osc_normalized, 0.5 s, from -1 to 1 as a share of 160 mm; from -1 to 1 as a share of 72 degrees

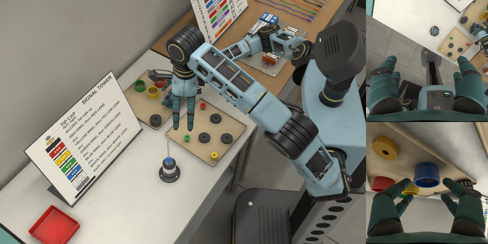R 576 -309 47, 64 7 -77, -11 99 0, 60, tips 18 -38 131, 19 38 131, -19 38 131, -19 -38 131. L 469 99 515, 0 0 -100, 0 -100 0, 112, tips 19 66 131, 19 -66 131, -19 -66 131, -19 66 131. Base. Camera 420 740 1331, 5 -58 -81, -100 -9 0

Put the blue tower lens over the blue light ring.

[-0.002, 0.001, -0.006, 0.000, 0.000, 0.000, -0.08, 0.000, 0.000, 0.000, 0.000, 0.000, 0.000, 0.000, 0.000, 0.000, 0.000, 0.000, 0.000, -0.003, -0.001, 0.001, 0.000, 0.000, 0.000, -1.00, 0.000, 0.000, 0.000, 0.000, 0.000, 0.000, 0.000, 0.000, 0.000, 0.000, 0.000, 0.000, 0.000, 0.000, 0.000]
